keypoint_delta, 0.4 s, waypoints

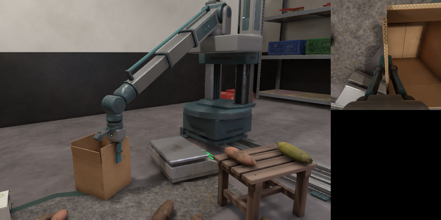R -206 402 907, 0 100 0, -87 0 49, 3. Base. Camera 550, 0 21 98, 100 2 0

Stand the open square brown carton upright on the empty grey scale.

R523386511496500499506500498 B500500500
